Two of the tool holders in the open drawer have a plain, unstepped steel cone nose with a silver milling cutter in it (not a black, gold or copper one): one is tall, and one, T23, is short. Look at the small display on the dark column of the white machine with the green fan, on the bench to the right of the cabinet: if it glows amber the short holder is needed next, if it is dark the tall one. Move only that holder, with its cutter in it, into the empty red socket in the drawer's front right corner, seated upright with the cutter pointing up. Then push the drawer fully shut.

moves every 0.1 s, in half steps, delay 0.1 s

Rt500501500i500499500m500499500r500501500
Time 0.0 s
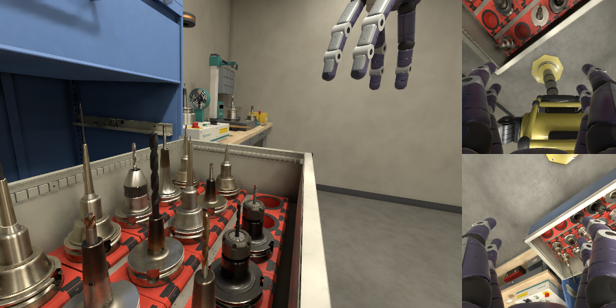C513 R574480384500600500419500441202t529383735i529616735m471616735r471384735e683420343 L521477260500600500581500559202t529617735i529383735m471383735r471617735e456415164

R495502505502498502500t500512500i500488500m500488500r500512500
R485502515505496505500
R470506533510494508500t500510499i500489499m500489499r500511499
R457510549515490513500t500506499i500490499m500490499r500510499
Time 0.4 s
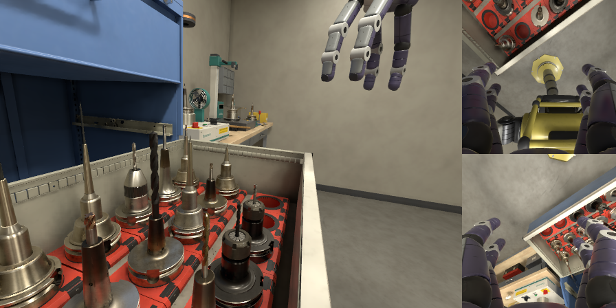C513 R572480386498600502420500439184t529395735i529605735m471605735r471395735e683420344 L521477260500600500581500559202t529617735i529383735m471383735r471617735e456415164

R443514562518486519500t500505500i500489500m500489500r500511500
R436514570521486522500t500506500i500495500m500495500r500505500
R432514577525486524500t500508500i500495500m500495500r500505500
R432514577525484524500t500508500i500496500m500496500r500504500e507518515
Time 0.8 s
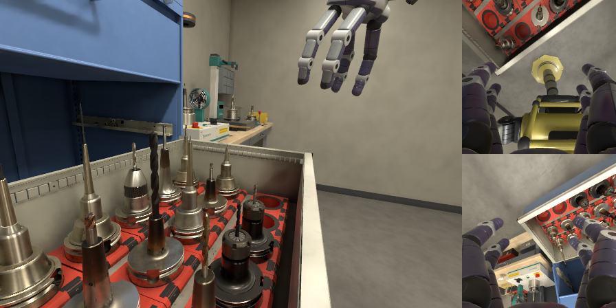C513 R559483400485598514427498432166t529403734i529595735m471595735r471405735e680423347 L521477260500600500581500559202t529617735i529383735m471383735r471617735e456415163

R435514572525484524500t500499501i500493501m500493501r500507501
R442512567523486524500t500506502i500481502m500481502r500519502
R454512554518490521500t500499500i500498500m500498500r500502500
R467508539513494516500t500509500i500491500m500491500r500509500
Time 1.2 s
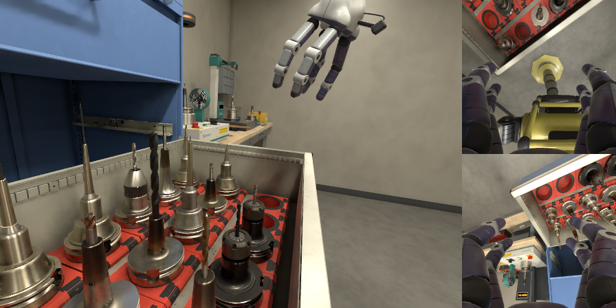C513 R545486416469592525436500423147t529409736i529582736m471582736r471418736e679428351 L521477260500600500581500559202t529617735i529383735m471383735r471617735e456415163

R482502520510496510500t500500499i500510499m500510499r500490499
R493500505
Ri500508499m500508499r500492499
hold
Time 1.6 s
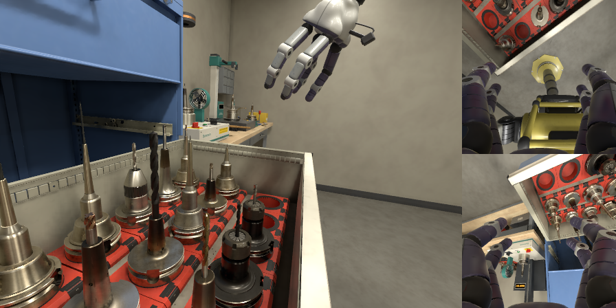C513 R541487420464589529438500422153t529410735i529589735m471589735r471411735e680431353 L521477260500600500581500559202t529617735i529383735m471383735r471617735e456415164

Rt500503500
R496502499502496500500t500516500i500488500m500488500r500512500
R489504496504486497500t500513500
R478508490506472491500i500488500m500488500r500512500
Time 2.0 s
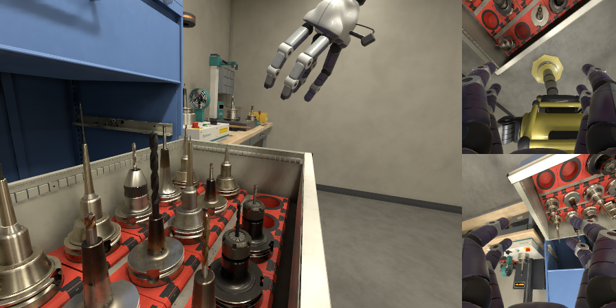C513 R541487419463588529440501420138t529420735i529584735m471584735r471416735e681431353 L521477260500600500581500559202t529617735i529383735m471383735r471617735e456415164

R469512486509460486500t500502500i500488500m500488500r500512500
R460516481513450483500i500488500m500488500r500512500
R457518480515446483500t500504500i500488500m500488500r500512500
R456516482515444483500t500508500i500489500m500489500r500511500e449514502
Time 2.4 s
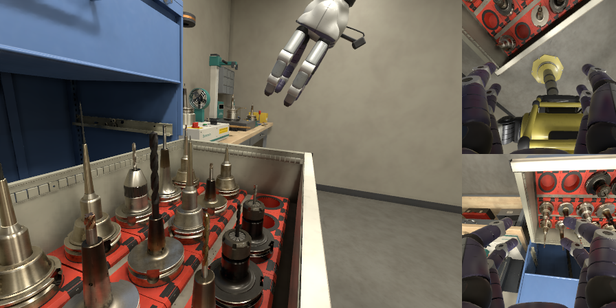C513 R534489416464590524469513406119t529424735i529569735m471569735r471431735e674434355 L521477260500600500581500559202t529617735i529383735m471383735r471617735e456415164

R455516480515444483500t500509500i500495500m500495500r500505500
R453518479515444483500t500511500i500496500m500496500r500504500
R455518480515444483500t500501500i500496500m500496500r500504500
R453518481515444483500t500507499i500484498m500484498r500516498
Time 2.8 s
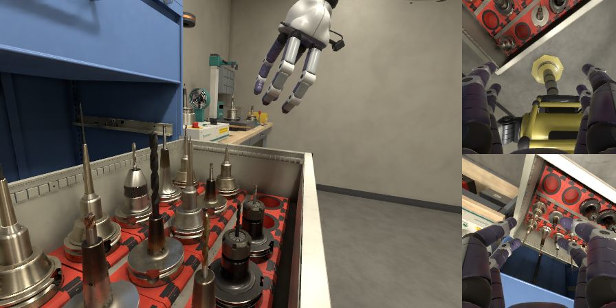C513 R524493411467592519514525404100t529436735i529561735m471561735r471439735e662438355 L521477260500600500581500559202t529617735i529383735m471383735r471617735e457415164

R453516481515444483500t500503500i500496500m500496500r500504500
R453518479515444483500t500513499i500489499m500489499r500511499
R453518479515444483500t500501500i500508501m500508501r500492501
R453518479517444482500
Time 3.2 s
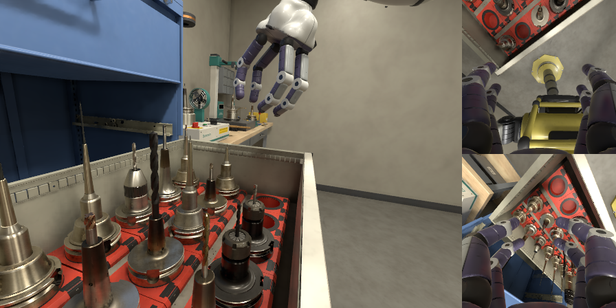C513 R515497407472595515557529423081t529444734i529551734m471551734r471449734e648443354 L521477260500600500581500559202t529617735i529383735m471383735r471617735e457415164

R455516478517444482500
R455516478517446482500
R453518479517444482500
R453520477517444482500e430512467
